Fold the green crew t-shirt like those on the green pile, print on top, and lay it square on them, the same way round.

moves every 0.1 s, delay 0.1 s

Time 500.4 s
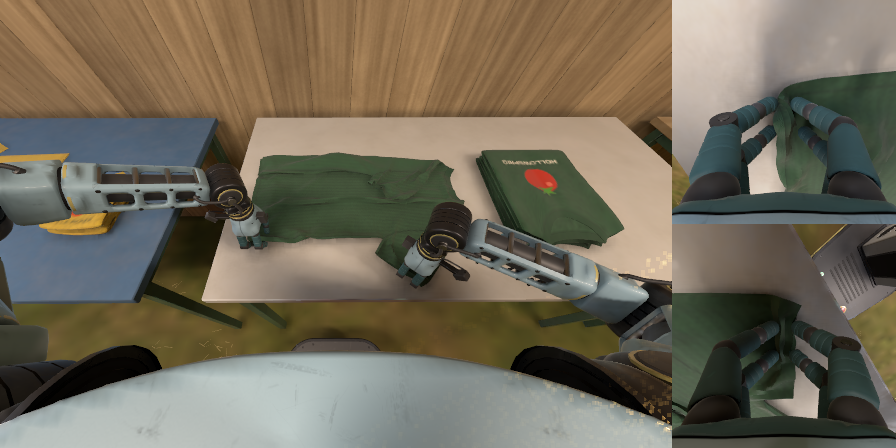C558 R549637304500600501437501422010t519489631i519515631m481515631r481487631e614581263 L446638328500600501501499600009t518513631i519488631m481485631r481525630e391546288 E500558

Rt500504500r500504500 Lt500495500i500505500m500505500
Rt500504501r500499501 Lt500495500i500506500m500505500
Rt500504501 Lt500495500i500506500m500505500
Rt500504500 Lt500494500i500506500m500505500
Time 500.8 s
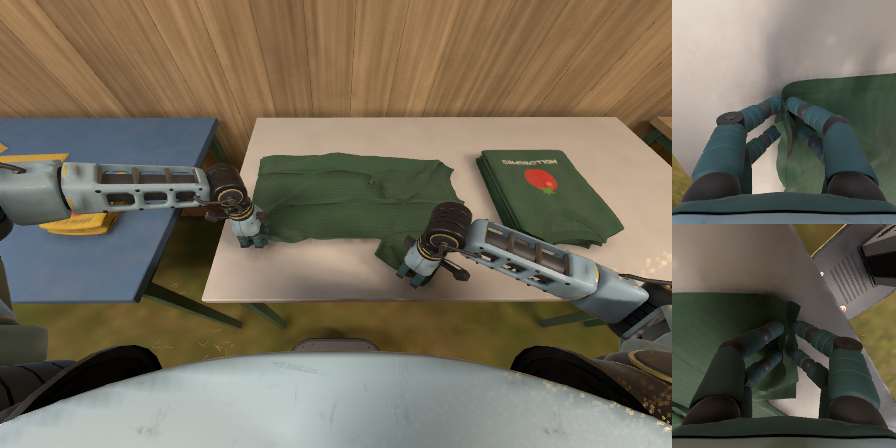C558 R549637304500600501437501422008t519493631i519517631m481516631r481490631e614581263 L446637328500600501501499600001t518509631i519492632m481490631r481524630e391546288 E500558

Rt500505500 Lt500499499i500508499m500505500
Rt500502499i500496499m500497499r500503499 Li500503499m500505500
Rt500512493i500478491m500479491r500521490 Li500503498m500505500
Rt500522485i500463478m500464478r500535477 Lt500488495i500516492m500511494r500489498
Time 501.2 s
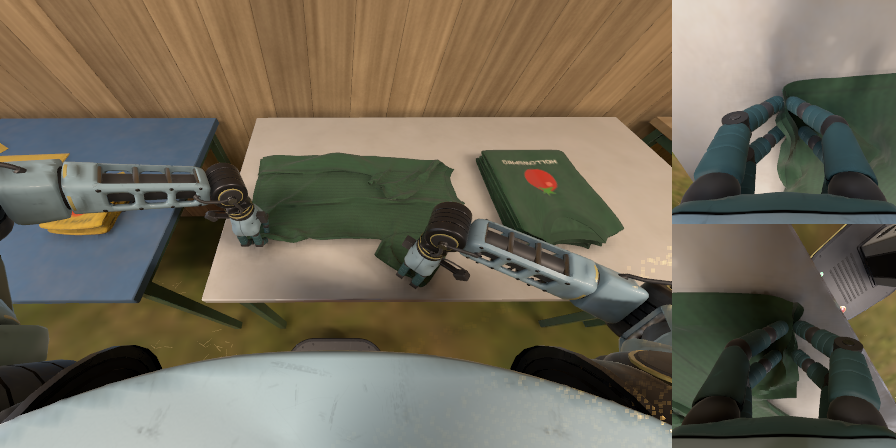C558 R549637304500600501437500422004t519497631i519517631m481516631r481490631e614581264 L446637328499600501501499600000t518510632i519493633m481496631r481525630e391546288 E500558

Rt500526480i500459470m500461471r500537470 Lt500477488i500532479m500525482r500471489
Rt500526481i500460471m500463473r500535471 Lt500468479i500543464m500534468r500459477
Lt500468478i500544461m500531470r500463477
Rm500464473 Li500544462m500531471
